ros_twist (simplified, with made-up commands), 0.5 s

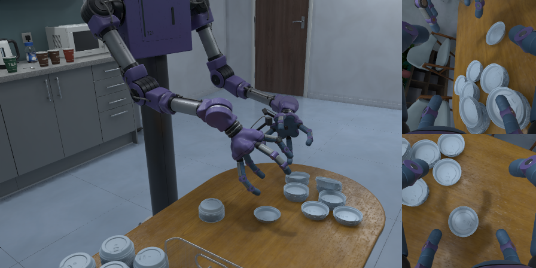R 788 -68 187, 58 35 -74, -5 -89 -46, 155, tips 0 -88 179, 87 0 179, 0 87 179, -87 0 179. L 670 161 183, 55 -78 -30, -84 -51 -20, 155, tips 0 88 179, 87 0 179, 0 -87 179, -87 0 179. Camera 1446 -919 734, -72 60 -35, 65 76 -5

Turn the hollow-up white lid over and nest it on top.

right_twist: {linear: {x: 0.015, y: 0.016, z: -0.105}, angular: {x: 0.08, y: -0.04, z: -0.07}}
right_gripper: {position: 0.156}
right_thumb: {thumb_x: 0.000, thumb_y: 0.000, thumb_z: 0.000}
right_index: {index_x: 0.000, index_y: 0.000, index_z: 0.000}
right_middle: {middle_x: 0.000, middle_y: 0.000, middle_z: 0.000}
right_ring: {ring_x: 0.000, ring_y: 0.000, ring_z: 0.000}
left_twist: {linear: {x: 0.000, y: 0.000, z: 0.000}, angular: {x: 0.00, y: 0.00, z: 0.00}}
left_gripper: {position: 0.155}
left_thumb: {thumb_x: 0.000, thumb_y: 0.000, thumb_z: 0.000}
left_index: {index_x: 0.000, index_y: 0.000, index_z: 0.000}
left_middle: {middle_x: 0.000, middle_y: 0.000, middle_z: 0.000}
left_ring: {ring_x: 0.000, ring_y: 0.000, ring_z: 0.000}
